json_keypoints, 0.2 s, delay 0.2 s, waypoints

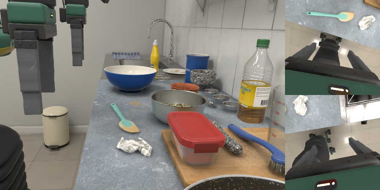R 336 -301 1093, 0 0 -100, 0 -100 0, 110. L 381 -1 1114, 0 0 -100, 0 -100 0, 110. Base. Camera 424 -719 1213, 20 94 -28, 98 -19 4
{"right": {"points": [335.9, -300.8, 1213.1, 335.7, -235.8, 1093.1, 335.7, -365.8, 1093.1]}, "left": {"points": [381.4, -1.0, 1234.3, 381.3, -65.8, 1114.2, 381.3, 64.2, 1114.3]}, "base": [0.0, 0.0, 0.000]}

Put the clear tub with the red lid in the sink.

{"right": {"points": [334.7, -299.9, 1214.2, 334.6, -234.8, 1094.2, 334.6, -364.8, 1094.1]}, "left": {"points": [380.3, 0.0, 1234.3, 380.2, -64.9, 1114.2, 380.2, 65.1, 1114.3]}, "base": [14.2, -2.9, -0.013]}
